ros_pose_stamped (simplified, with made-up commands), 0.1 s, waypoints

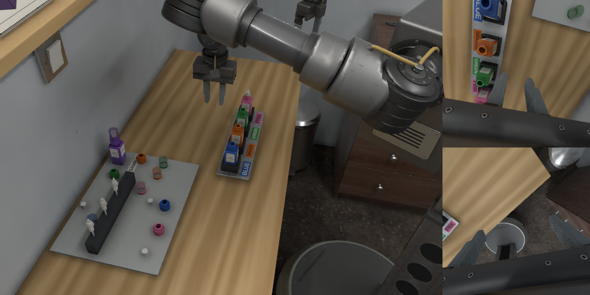R 541 -265 203, 0 0 -100, 0 -100 0, 110. L 544 189 165, 0 -1 -100, 87 49 0, 30. Base. Camera -69 847 815, 48 -55 -68, -73 -68 3
right_pose: {position: {x: 0.5412, y: -0.2651, z: 0.2035}, orientation: {x: -1.000, y: 0.000, z: 0.000, w: 0.000}}
right_gripper: {position: 0.1100}
left_pose: {position: {x: 0.5439, y: 0.1887, z: 0.1648}, orientation: {x: 0.502, y: 0.865, z: -0.002, w: 0.003}}
left_gripper: {position: 0.0303}
base: {forward: 0.0000, left: 0.0000, turn_left: 0.000}

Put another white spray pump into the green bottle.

right_pose: {position: {x: 0.5405, y: -0.2659, z: 0.2033}, orientation: {x: -1.000, y: 0.000, z: 0.000, w: 0.000}}
left_pose: {position: {x: 0.5436, y: 0.2574, z: 0.1626}, orientation: {x: 0.502, y: 0.865, z: 0.000, w: 0.001}}
